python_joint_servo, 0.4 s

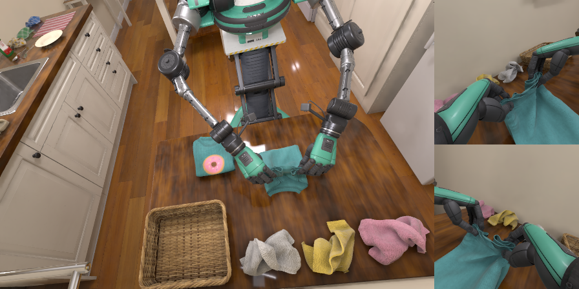R joints 71 29 -79 62 90 -23 9, 680 -56 874, 10 49 -86, 93 26 25, 0, tips 15 45 123, 22 58 126, 4 55 125, -13 49 122, -28 51 109. L joints 55 20 -46 62 63 -40 6, 678 50 871, 8 -44 -89, -93 28 -23, 0, tips 23 -48 121, 22 -61 127, 4 -46 122, -13 -48 121, -27 -51 109. Torso joints 272. Base. Camera 990 -120 1556, -56 -13 -82, 7 98 -20
right.servo_j([1.232, 0.514, -1.377, 1.084, 1.575, -0.393, 0.157])
right.gripper.move(0.000)
right.move_thumb(0.015, 0.045, 0.123)
right.move_index(0.022, 0.058, 0.126)
right.move_middle(0.004, 0.055, 0.125)
right.move_ring(-0.013, 0.049, 0.122)
right.move_little(-0.028, 0.051, 0.109)
left.servo_j([0.957, 0.356, -0.803, 1.091, 1.092, -0.692, 0.110])
left.gripper.move(0.000)
left.move_thumb(0.023, -0.048, 0.121)
left.move_index(0.022, -0.061, 0.127)
left.move_middle(0.004, -0.046, 0.122)
left.move_ring(-0.013, -0.048, 0.121)
left.move_little(-0.027, -0.051, 0.109)
torso.move(0.272)
base.move(0.000, 0.000, 0.000)

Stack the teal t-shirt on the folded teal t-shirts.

right.servo_j([1.183, 0.371, -1.261, 0.826, 1.737, -0.455, -0.141])
right.move_thumb(0.017, 0.059, 0.117)
right.move_index(0.020, 0.044, 0.121)
right.move_middle(0.004, 0.050, 0.123)
right.move_ring(-0.013, 0.050, 0.122)
right.move_little(-0.028, 0.052, 0.109)
left.servo_j([1.015, 0.246, -0.790, 0.839, 1.182, -0.657, -0.062])
left.move_thumb(0.021, -0.075, 0.105)
left.move_index(0.020, -0.034, 0.116)
left.move_middle(0.005, -0.044, 0.120)
left.move_little(-0.027, -0.050, 0.109)
